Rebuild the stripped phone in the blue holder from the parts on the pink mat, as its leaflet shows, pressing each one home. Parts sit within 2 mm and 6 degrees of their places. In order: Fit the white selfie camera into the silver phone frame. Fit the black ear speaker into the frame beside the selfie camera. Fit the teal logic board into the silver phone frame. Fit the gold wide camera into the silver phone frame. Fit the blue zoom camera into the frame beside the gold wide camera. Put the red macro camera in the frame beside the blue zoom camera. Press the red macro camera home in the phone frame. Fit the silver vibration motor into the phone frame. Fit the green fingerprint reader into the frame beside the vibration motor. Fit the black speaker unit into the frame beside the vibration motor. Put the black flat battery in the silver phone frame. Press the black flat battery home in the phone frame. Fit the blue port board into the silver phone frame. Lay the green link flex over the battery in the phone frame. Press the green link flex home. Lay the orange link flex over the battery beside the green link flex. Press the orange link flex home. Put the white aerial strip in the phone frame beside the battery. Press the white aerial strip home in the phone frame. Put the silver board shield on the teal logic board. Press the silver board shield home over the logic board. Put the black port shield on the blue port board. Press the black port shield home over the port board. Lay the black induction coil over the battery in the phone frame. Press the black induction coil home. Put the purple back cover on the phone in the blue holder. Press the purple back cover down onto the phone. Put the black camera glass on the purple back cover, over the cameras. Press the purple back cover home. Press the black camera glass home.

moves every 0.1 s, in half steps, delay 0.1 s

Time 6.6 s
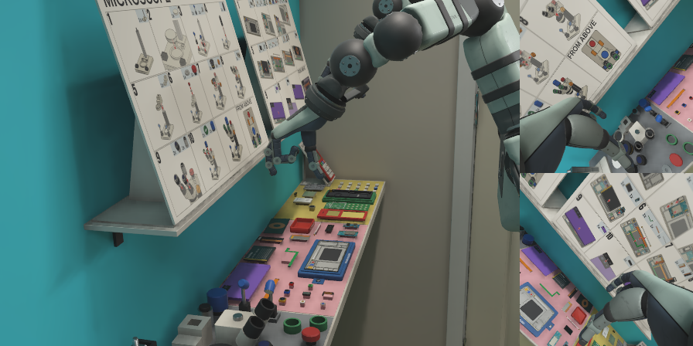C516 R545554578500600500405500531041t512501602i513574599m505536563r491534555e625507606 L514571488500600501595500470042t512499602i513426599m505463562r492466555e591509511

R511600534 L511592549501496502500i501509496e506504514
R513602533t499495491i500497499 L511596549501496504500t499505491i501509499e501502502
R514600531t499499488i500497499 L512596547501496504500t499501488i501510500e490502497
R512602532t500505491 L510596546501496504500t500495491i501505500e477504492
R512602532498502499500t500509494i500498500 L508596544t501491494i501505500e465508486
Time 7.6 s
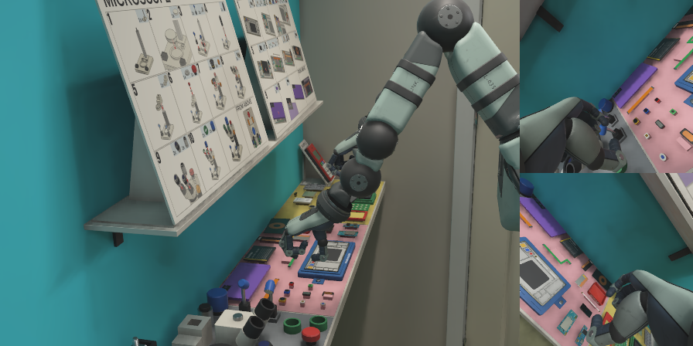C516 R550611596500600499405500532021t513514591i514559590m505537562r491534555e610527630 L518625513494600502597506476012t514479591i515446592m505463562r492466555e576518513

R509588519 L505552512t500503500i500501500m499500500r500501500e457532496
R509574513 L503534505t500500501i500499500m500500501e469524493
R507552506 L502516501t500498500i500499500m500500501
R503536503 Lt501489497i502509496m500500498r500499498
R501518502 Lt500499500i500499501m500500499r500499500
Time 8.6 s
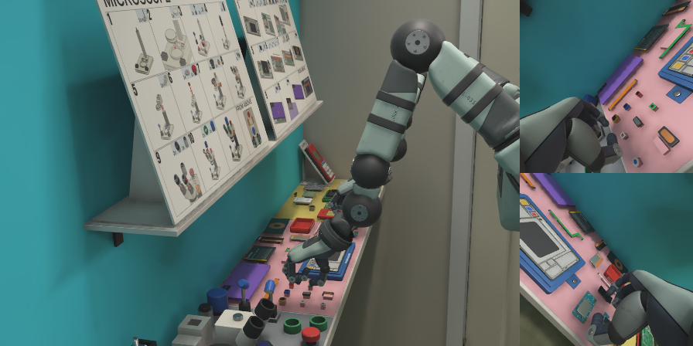C516 R551632600500600499405500532021t514516591i514562591m505537563r491534555e602538633 L518635516494600502597506477007t514475591i515446591m505463562r492466555e569523513

L502498499
R502496499
hold
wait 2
L501504498500498500500
L499510498
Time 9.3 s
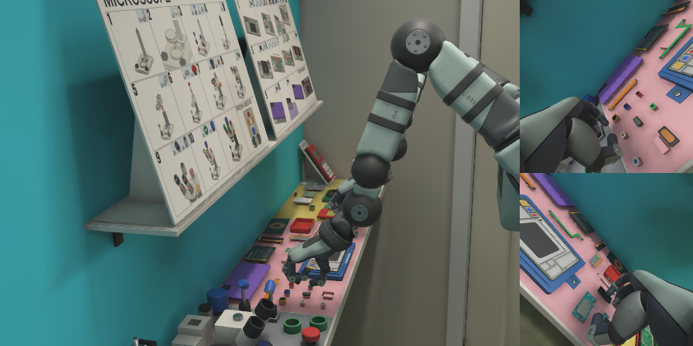C516 R551632600500600499405500532021t514516591i514562591m505537563r491534555e602538633 L519635516494600502597506477008t514475591i515446591m505463562r492466555e569523513

L499522498501498498500
L499532498
L499532498501498498500
L499524498
L501516498
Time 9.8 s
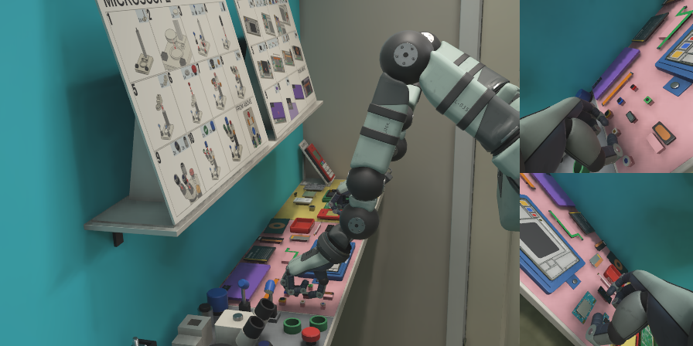C516 R551632600500600499405500532021t514516591i514562591m505537563r491534555e602538633 L518642515496600502598505479008t514475591i515446591m505463562r492466555e565528513

L502510501
L502504501
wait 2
Lt500496500i500503500
Lt500494500i500505500
hold
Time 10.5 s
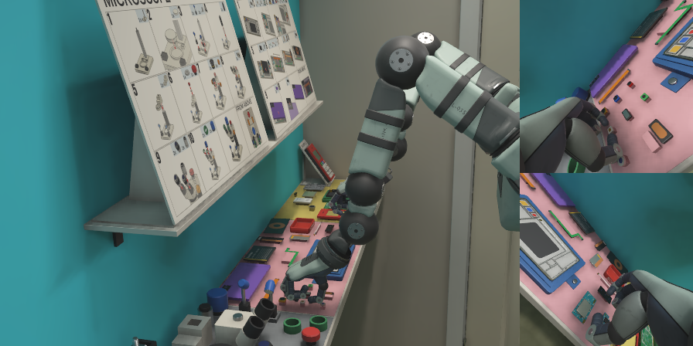C516 R551632600500600499405500532021t514516591i514562591m505537563r491534555e602538633 L518644515495600502598505479007t514474591i515447591m505463562r492466555e563530514

Li500505500
Li500505500
Lt500498500i501505500
Lt500501499i500501499
Lt501497497i501503497m500500499r500500499
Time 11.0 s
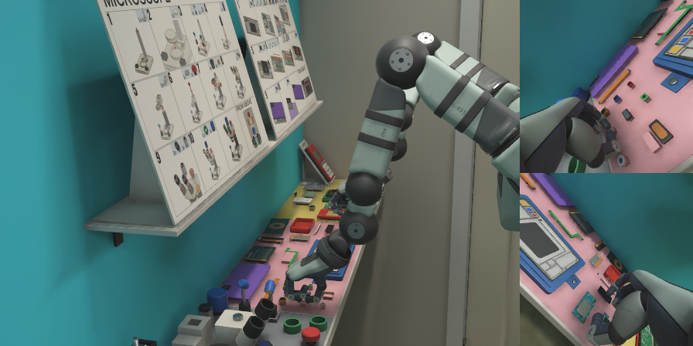C516 R551632600500600499405500532021t514516591i514562591m505537563r491534555e602538633 L518644515495600502598505479000t514470591i515453593m505464562r492466555e563530514

Lt501495496i501504496m500500497r500500497
hold
L502498499t501494497i501505498m500500497
L502494499m500500497r500500498
L504486501r500500498
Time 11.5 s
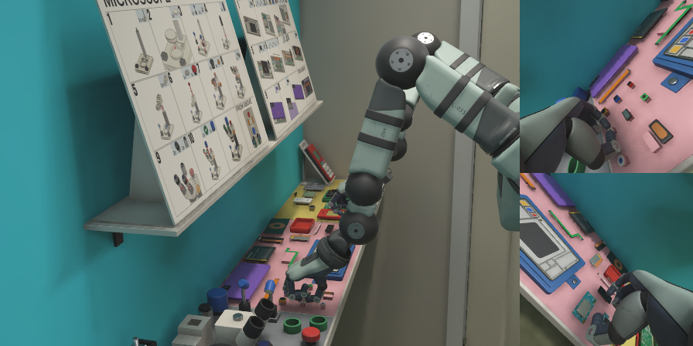C516 R551632600500600499405500532021t514516591i514562591m505537563r491534555e602538633 L518644515495600502598505479000t515470590i516453591m505463559r492466553e563530514

L506478508m500500497r500500498
L513474520
L523474538499500498500m500500498r500500498e531476515
L532476557499502496500m500500498e529476506
L537480573499502496500e523478500
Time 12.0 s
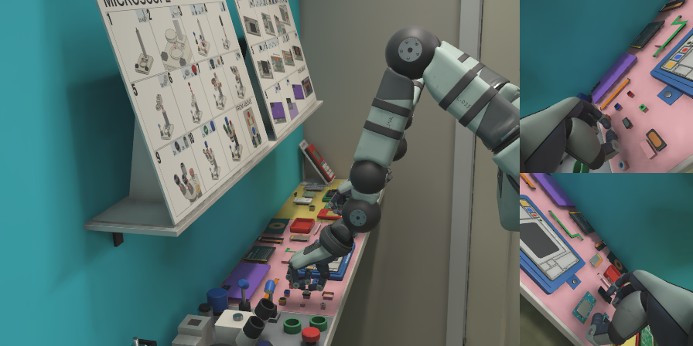C516 R551632600500600499405500532021t514516591i514562591m505537563r491534555e602538633 L521638521497600501598504479000t515470590i516453592m505463555r492466550e570524516

L542486580499502496500m500499498r500499498e522488510
L543494583499502496500e513498514
L541502576e499508512
L534508564499500498500e492516514
L525514544499500498500e488520513
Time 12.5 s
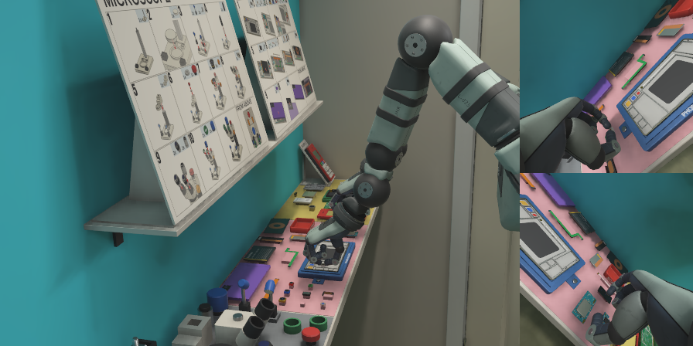C516 R551632600500600499405500532021t514516591i514562591m505537563r491534555e602538633 L531636540500600501597500477000t515470590i516453592m505462553r492465547e573523518

L515518527e483522510
L507514512e484516504
hold
hold
L502498499
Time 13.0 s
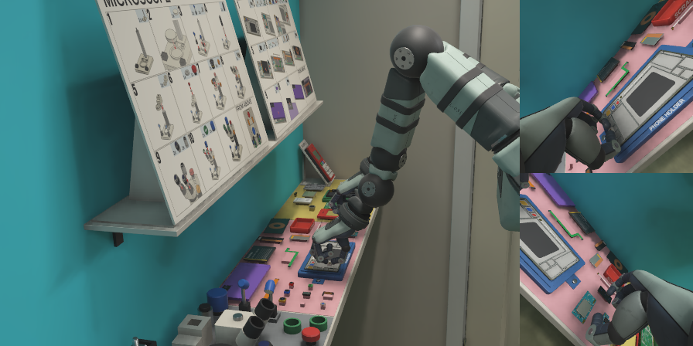C516 R551632600500600499405500532021t514516591i514562591m505537563r491534555e602538633 L534640547501600500597499477000t515470590i516453592m505462553r492465547e571526520

hold
L502502499
L503506497500502500500
L504508495
L504506495
hold
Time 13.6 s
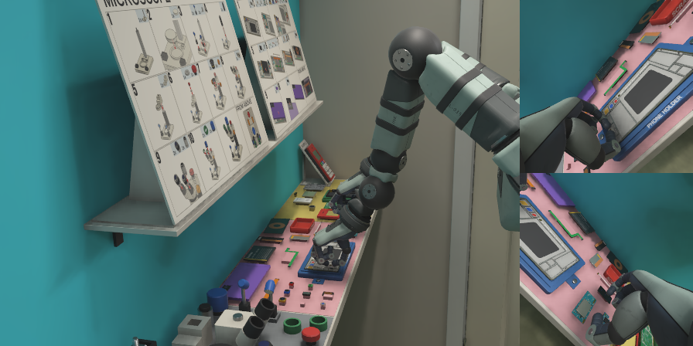C516 R551632600500600499405500532021t514516591i514562591m505537563r491534555e602538633 L534641547501600500597499476000t515470590i516453592m505462553r492465547e570527520

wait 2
L502500501
L500502500
L501504498
L501504498
L502506499t501495498i500506496r500499499
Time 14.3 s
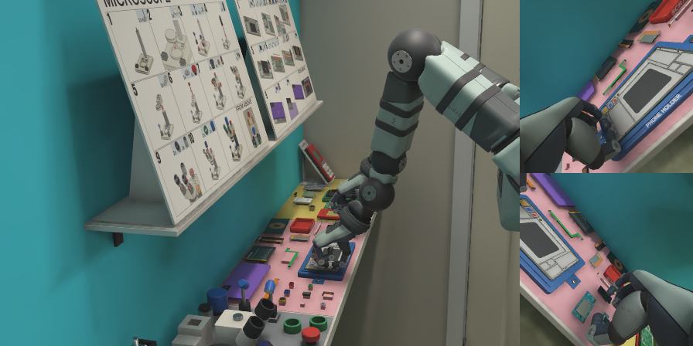C516 R551632600500600499405500532021t514516591i514562591m505537563r491534555e602538633 L534642547501600500597499476000t515470590i516453592m505462553r492465547e570528521

L502510499
L502512499499500498500e486514498
L502516499499500498500e481518495
L502516499
hold
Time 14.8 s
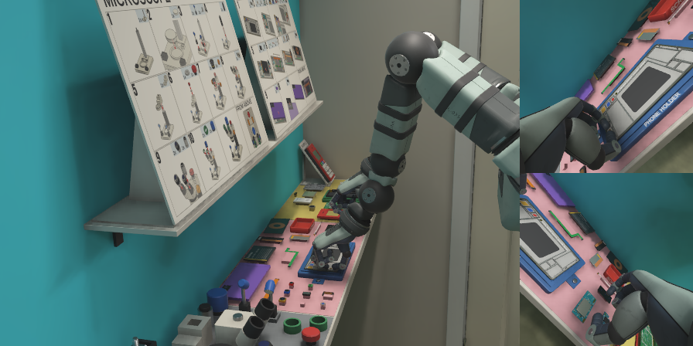C516 R551632600500600499405500532021t514516591i514562591m505537563r491534555e602538633 L534643547501600499597499476001t515471589i516453590m505462553r492464546e567530520

L503504497t501494499i501505499e491506495
L505496497e491500487
hold
R503498497 L503498497
hold
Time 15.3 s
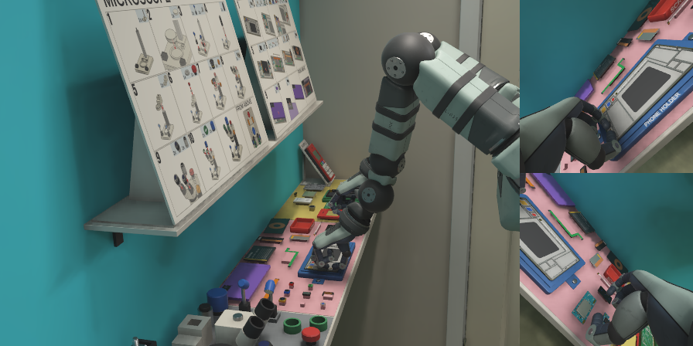C516 R551632600500600499405500532021t514516591i514562591m505537563r491534555e602538633 L534643547502600499597498476000t515471591i516453591m505462553r492464546e567529518

L502498499
Lt500496498i500504498
Lt500499499i500502499
Lt500501500i500499500
hold
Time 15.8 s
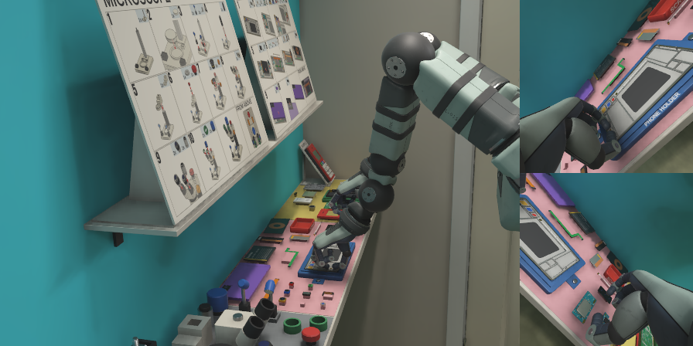C516 R551632600500600499405500532021t514516591i514562591m505537563r491534555e602538633 L534643547502600499597498476000t515471591i516453592m505462553r492464546e567529518

Lt500502500i500498500
Lt500503500i500496500m500501502r500501502
Lt499506500i499493500m500501506r500502505
Lt499507500i499492500m500501507r500502506
Lt499505500m500501506r500501505
Lm500500504r500500504
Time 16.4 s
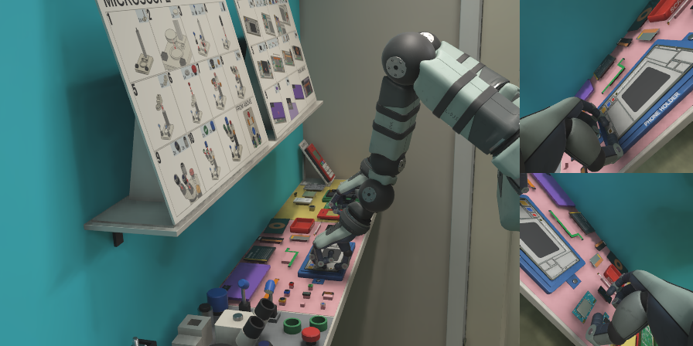C516 R551632600500600499405500532021t514516591i514562591m505537563r491534555e602538633 L534643547502600499597498476009t514476591i515446592m505464558r492466551e567529518

Lr500500503
L501494498m500499502
L501488498
L500482494
L494476484
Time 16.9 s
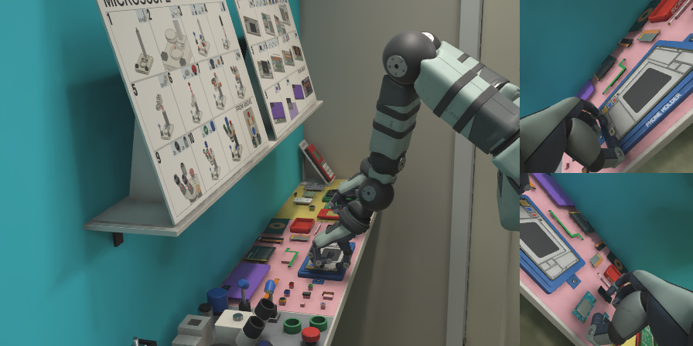C516 R551632600500600499405500532021t514516591i514562591m505537563r491534555e602538633 L534641547502600499597498476013t514479591i515443592m505463562r492466555e567527517

L483476466501500502500
L471480448503500505500
L461492431503500505500
L456504421501500504500
L459516426501500504500
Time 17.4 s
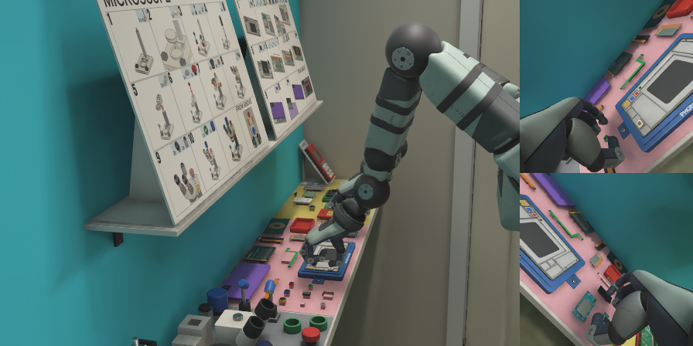C516 R551632600500600499405500532021t514516591i514562591m505537563r491534555e602538633 L528637537499600501597501476013t514479591i515443592m505463562r492466555e565524507

L467524441501500504500
L480526461501500504500
L491524481
L500518494
L502510499
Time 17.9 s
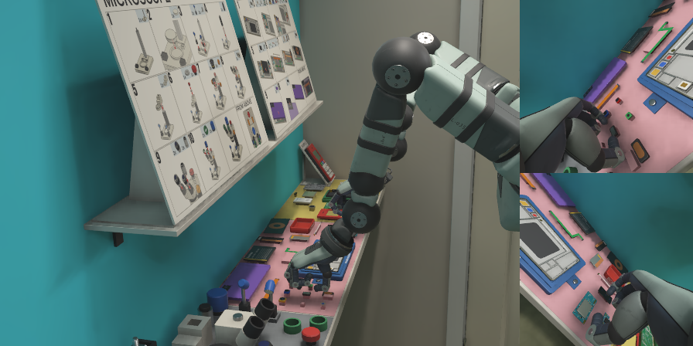C516 R551632600500600499405500532021t514516591i514562591m505537563r491534555e602538633 L520643524496600501597504476013t514479591i515443592m505463562r492466555e558529495

L502504501
hold
hold
hold
Lt501496500i500504500
Lt500495500i500505500
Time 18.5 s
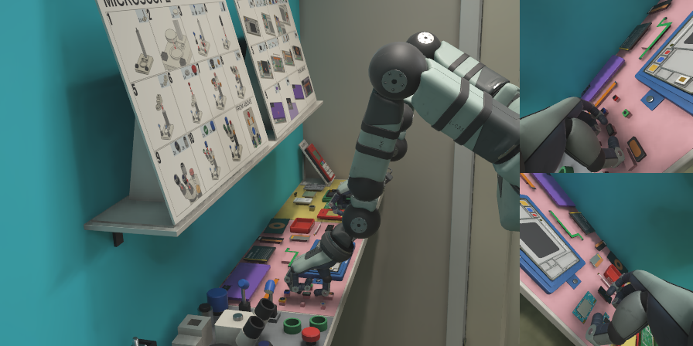C516 R551632600500600499405500532021t514516591i514562591m505537563r491534555e602538633 L520644524496600501597505476013t514479591i515443592m505463562r492466555e557531496

Li500505500
Lt500497500i500505500
Li501505500
Li501505500
Lt500501499i500502499
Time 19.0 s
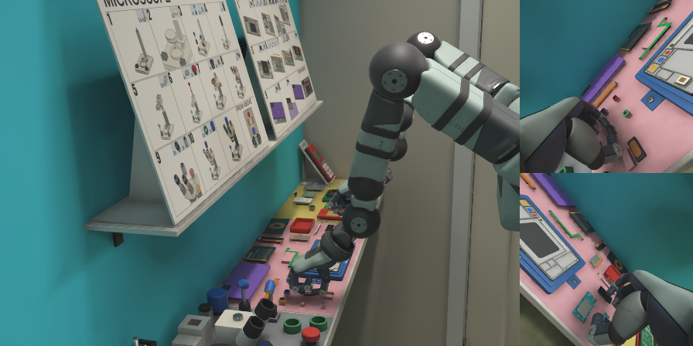C516 R551632600500600499405500532021t514516591i514562591m505537563r491534555e602538633 L520644524496600501597505476005t514474591i515449592m505463562r492466555e557531496

Lt500498498i500503497m500500498r500500498
L501498498m500500497
L501494498t501495498i501504498r500500497
L501486502t501494498i501505499m500500497
L504476507i501506498r500500498
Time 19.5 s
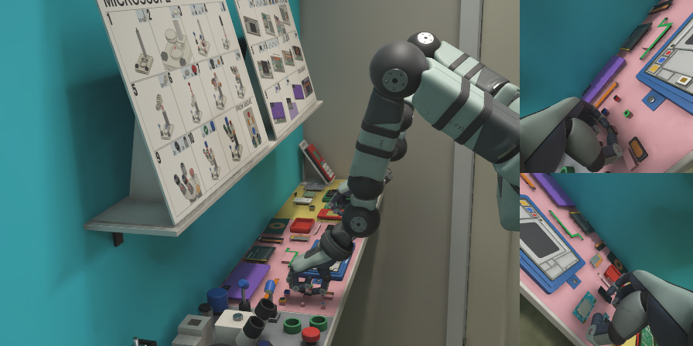C516 R551632600500600499405500532021t514516591i514562591m505537563r491534555e602538633 L520644523496600501597504476005t514475590i515450591m505463560r492466553e557530495

L510470522501500498500m500500497r500500498
L517468542499502496500t501493497i501506497r500500498
L522474562497502495500
L525482580498502493500m500500498r500499498
L526494582498502493500
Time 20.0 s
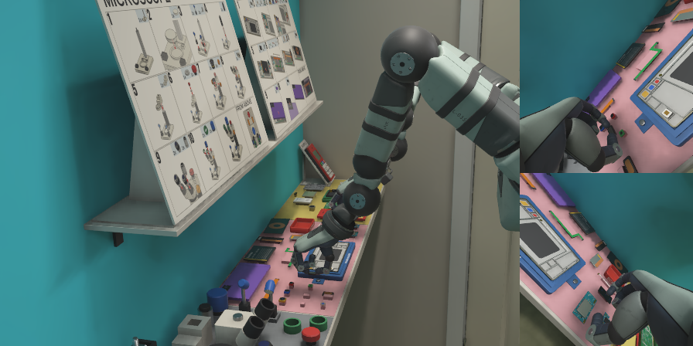C516 R551632600500600499405500532021t514516591i514562591m505537563r491534555e602538633 L524637536500600500597501475005t515474591i515450592m505463556r492466550e564525505

L523504573497502495500
L519514551499502496500m500500498r500499498
L512518530
L505514512
hold
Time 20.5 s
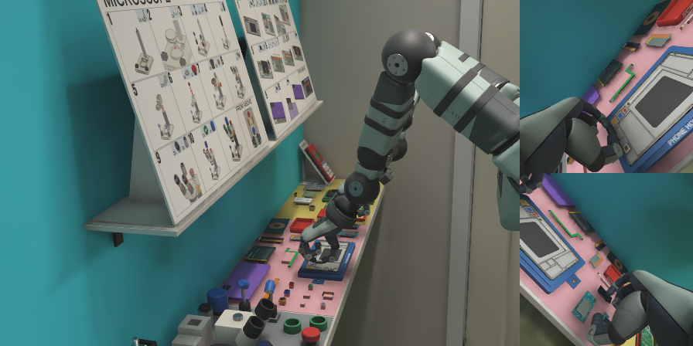C516 R551632600500600499405500532021t514516591i514562591m505537563r491534555e602538633 L528639548503600499596497474005t515474591i515450592m505463554r492464547e566527514

hold
hold
L502504499
L501510498
L501510498
L501510498
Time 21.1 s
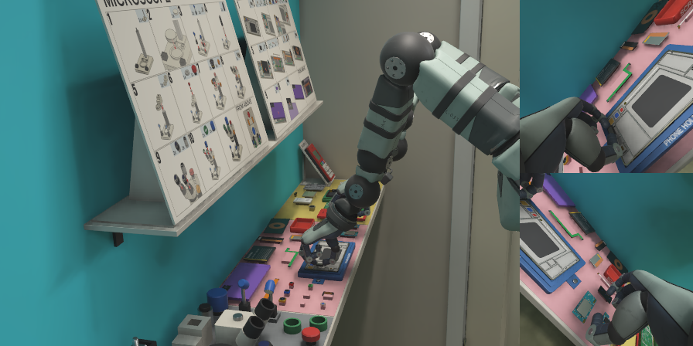C516 R551632600500600499405500532021t514516591i514562591m505537563r491534555e602538633 L528641549503600499596497474005t515474591i515450592m505463553r492464547e565529516

L502508499
L502510499
L502514499
L502518499
hold
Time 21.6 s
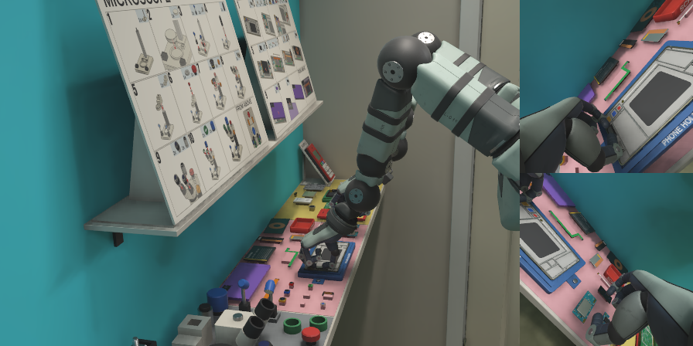C516 R551632600500600499405500532021t514516591i514562591m505537563r491534555e602538633 L528643549502600500596498474005t515475590i516450591m505463553r492464547e564531516

hold
L502506499
L502498499
hold
L503498497
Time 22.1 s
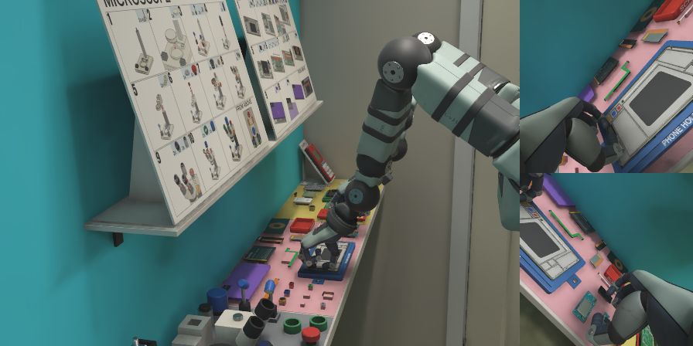C516 R551632600500600499405500532021t514516591i514562591m505537563r491534555e602538633 L528643549503600500596497474005t515475590i516450591m505463553r492464547e564530516

hold
hold
R501508496 Lt500495498i500505498m500499499
R502520494 Lt500498499i500502499m500499500
R502532494 L501494498t500501500i500499500m500501500
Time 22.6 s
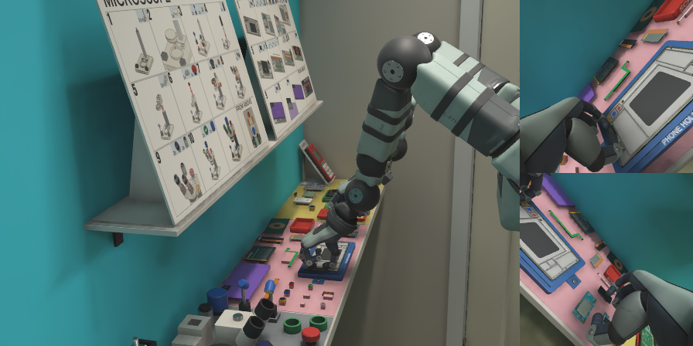C516 R551633600500600499405500532021t514516591i514562591m505537563r491534555e601539632 L528643549503600499596497473006t515475591i515451592m505462553r492464547e564530516

R502538494502500501500 L501488498m500501501
R503536497 L500480492t500502500i500498500
R503526497 L499472481t500503500i500495500m500500503r500501503
R503516497 L495464459500502500500t499504500i499494500m500500505r500501504
R503510497 L490458439t500502500m500501506r500501504
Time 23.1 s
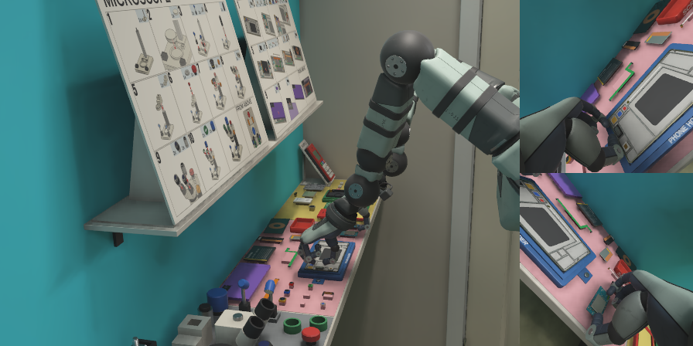C516 R551641599500600500405500532021t514516591i514562591m505537563r491534555e597544631 L528639547503600499596497474008t515477591i515448592m505463554r492465547e566527513

R501504498 L486456419500502500500m500500505r500501505e502468411
L482456403499502502500t500499500m500500504r500501504e505472393
L481462399499504502500r500500504e511478389
L482466401r500500502e516484394
L485472413500502500500e517492405
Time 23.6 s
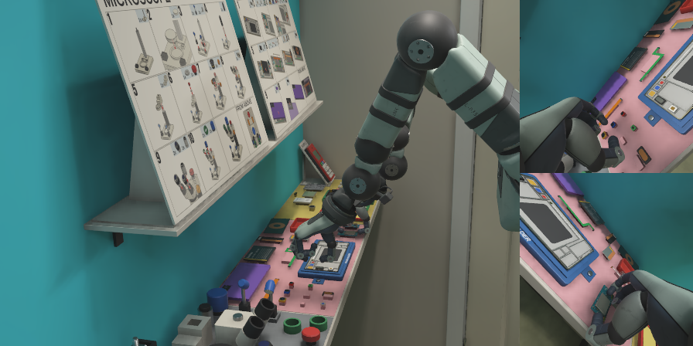C516 R551643599500600500405500532021t514516591i514562591m505537563r491534555e596545631 L523627523501600499596498471012t514478591i514444592m505464562r492466555e569518484

L488480426500502500500e516498421
L493492446e511504447
L495496465e505504468
L498500485500500500500e499504487
hold
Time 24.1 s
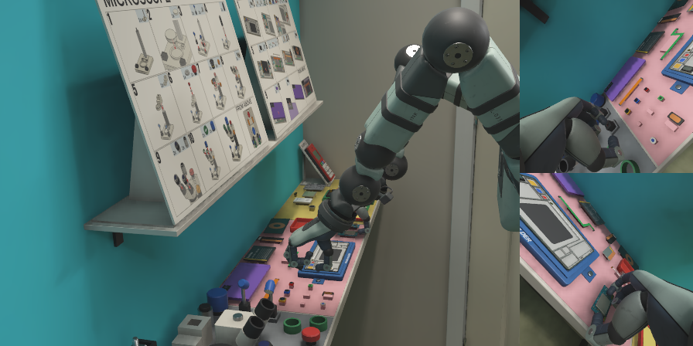C516 R551643599500600500405500532021t514516591i514562591m505537563r491534555e596545631 L520624508501600499595498470012t514478591i514443592m505464562r492466555e572518470

hold
hold
Rt500504500i500497500 L502498499
Rt500505499i500495500
hold
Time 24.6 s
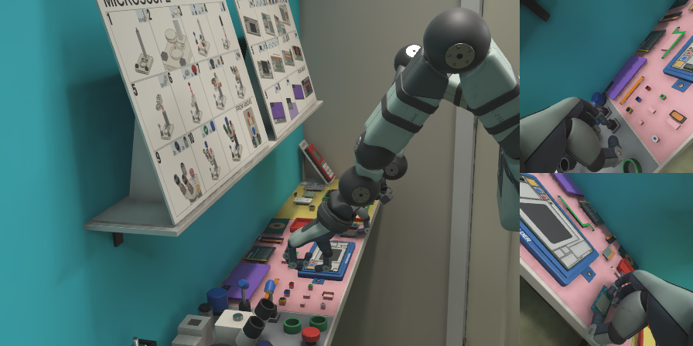C516 R551643599500600500405500532018t514518591i514561591m505537563r491534555e596545631 L520624508501600500595499470012t514478591i514443592m505464562r492466555e572518470

Rt500503500i500495500
Ri500495500
Rt500502500
Rt501502500i501495500
Rt500499500i500499500
Rt500502499i500497499m500500499r500500499
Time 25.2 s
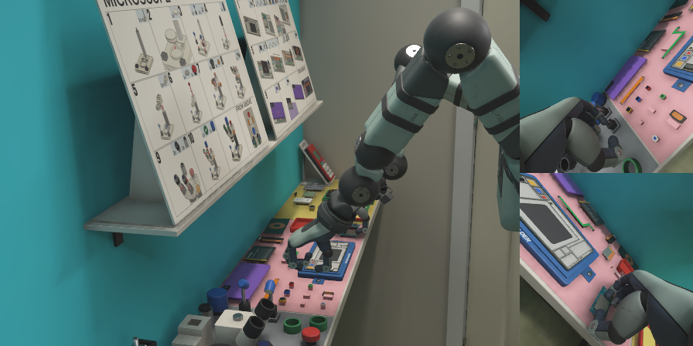C516 R551643599500600500405500532011t514521591i515554592m505536562r491534555e596545631 L520624508501600500595499470012t514478591i514443592m505464562r492466555e572518470

Rt500503498i500497498m500500497r500500498
R502498501t501505498i501496498r500500497
R502494501t500505498i501494498m500500497
R501486496t500505498m500500497r500500498
R497478489t500506498i501492497r500500498
R491474473
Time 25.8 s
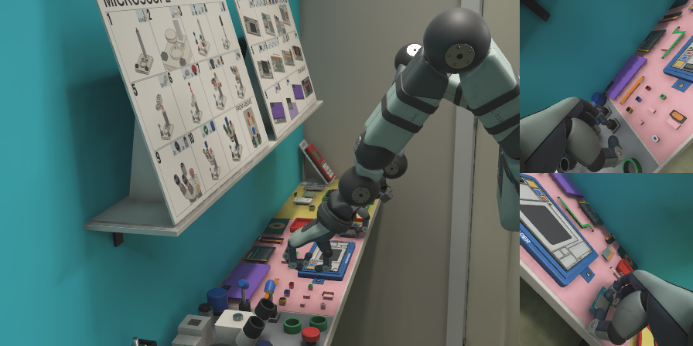C516 R551642599500600500405500532010t514522591i515554592m505537558r491534552e596544631 L520624508501600500595498470012t514478591i514443592m505464562r492466555e572518470

R484476454m500500497r500500498
R475478435e466490436
R468480416r500501498e460496422
R466486407m500501498r500501498e460502416
R465490405e464506415
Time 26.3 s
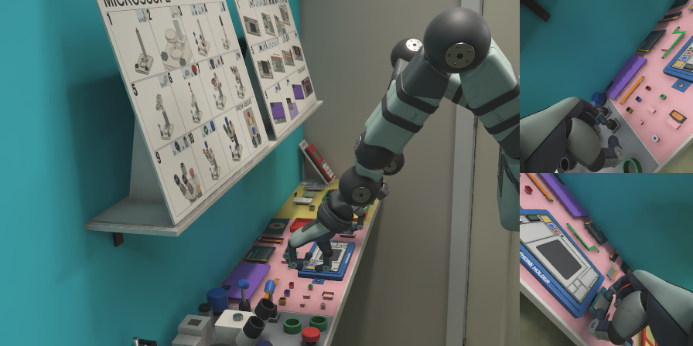C516 R546636585500600500405500532010t514522591i515554592m505537555r491534550e590540618 L520624508501600500595499470012t514478591i514443592m505464562r492466555e572518470

R464496407e468514414
R466500409r500501499e472520417
R470504417
R475508428
R481514449
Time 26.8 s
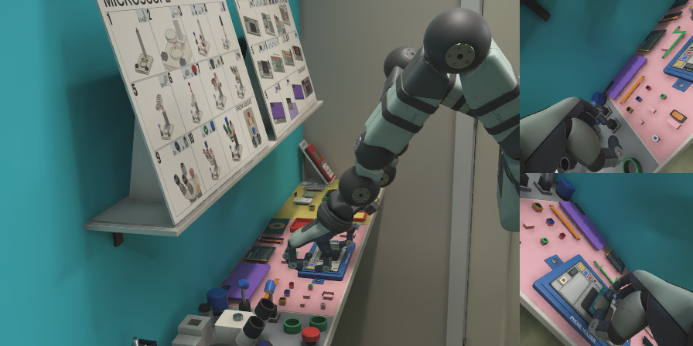C516 R536635561500600500405500532011t514522591i515554592m505538553r491536548e583543595 L520624508501600500595499470012t514478591i514443592m505464562r492466555e572518470

R490516470
R498512487
hold
hold
hold
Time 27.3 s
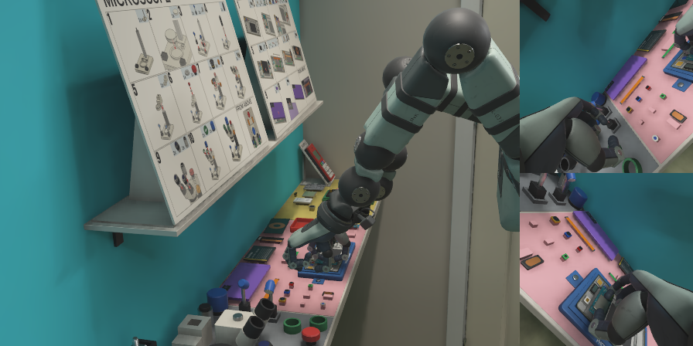C516 R533639552500600500405500532011t514522591i515554592m505538553r491536547e581547588 L520624508501600500595499470012t514478591i514443592m505464562r492466555e572518470

hold
hold
R501500502
R501500504
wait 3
R504502499498500499500
R506504500494500500500
